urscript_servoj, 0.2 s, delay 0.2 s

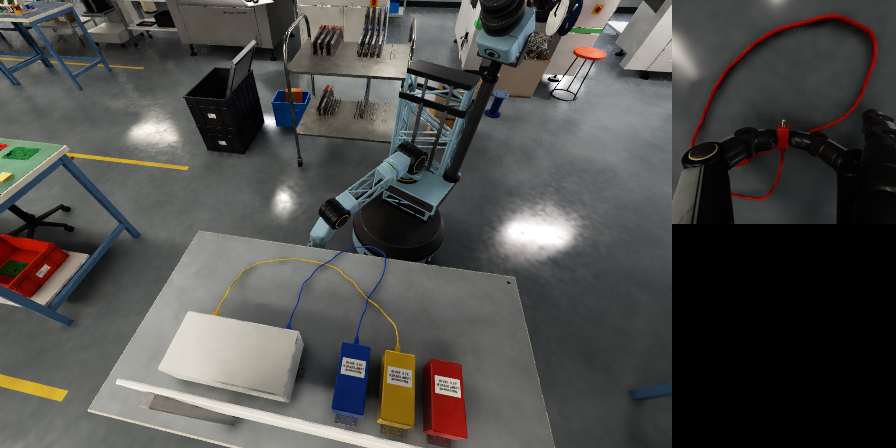R joints 12 93 -9 71 33 18 139, 696 -212 25, 1 0 -100, -100 3 -1, 10, tips 0 -19 157, 30 107 171, 0 14 160, -30 107 171. Torso joints 158. Base. Camera 1198 440 1712, -48 -40 -78, -62 78 -2
servoj([0.2093, 1.6253, -0.1627, 1.2426, 0.5765, 0.3058, 2.4208])
rq_move(238)
set_thumb([0.000, -0.019, 0.157])
set_index([0.030, 0.107, 0.171])
set_middle([0.000, 0.014, 0.160])
set_ring([-0.030, 0.107, 0.171])
set_torso([0.158])
set_base([0.000, 0.000, 0.0000])

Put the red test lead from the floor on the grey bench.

servoj([0.2094, 1.5380, -0.1588, 1.3374, 0.5805, 0.2982, 2.4017])
rq_move(255)
set_thumb([0.000, -0.016, 0.156])
set_index([0.030, 0.102, 0.174])
set_middle([0.000, 0.008, 0.157])
set_ring([-0.030, 0.101, 0.174])
